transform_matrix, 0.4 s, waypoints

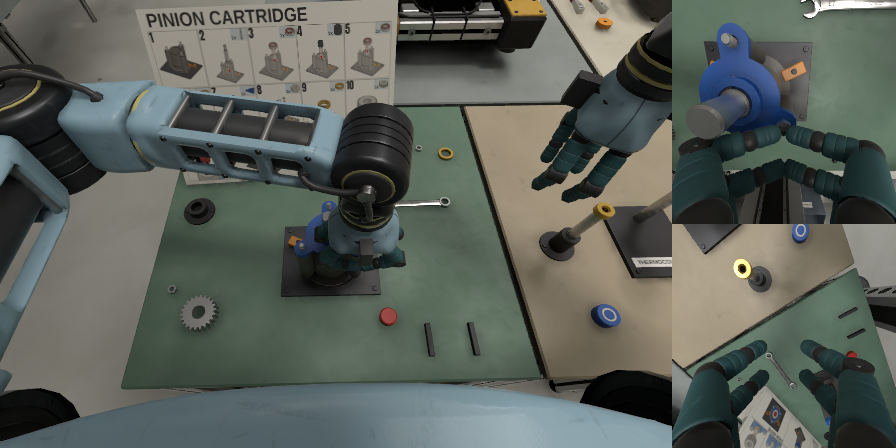R 371 -295 217, 1 1 -100, -86 51 0, 34, tips 19 -25 131, 19 25 131, -19 25 131, -19 -25 131. L 308 -41 107, 0 0 -100, -1 -100 0, 3, tips 19 9 108, 19 -10 109, -19 -5 108, -19 6 108. Base. Camera 118 -4 544, 50 -1 -87, -3 -100 0
right matrix: -0.512 -0.859 0.006 0.371 -0.859 0.512 0.006 -0.295 -0.008 -0.002 -1.000 0.217; gripper: 0.034; thumb: 0.019 -0.025 0.131; index: 0.019 0.025 0.131; middle: -0.019 0.025 0.131; ring: -0.019 -0.025 0.131
left matrix: 1.000 -0.010 0.003 0.308 -0.010 -1.000 0.002 -0.041 0.003 -0.002 -1.000 0.107; gripper: 0.003; thumb: 0.019 0.009 0.108; index: 0.019 -0.010 0.109; middle: -0.019 -0.005 0.108; ring: -0.019 0.006 0.108
base: 0.000 0.000 0.000

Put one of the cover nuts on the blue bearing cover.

right matrix: -0.512 -0.859 0.005 0.372 -0.859 0.512 0.003 -0.295 -0.006 -0.003 -1.000 0.217; gripper: 0.033; ring: -0.019 -0.024 0.131
left matrix: 0.990 0.138 0.002 0.311 0.138 -0.990 0.004 -0.045 0.003 -0.004 -1.000 0.106; gripper: 0.005; thumb: 0.019 0.011 0.108; index: 0.019 -0.012 0.109; middle: -0.019 -0.007 0.108; ring: -0.019 0.008 0.108
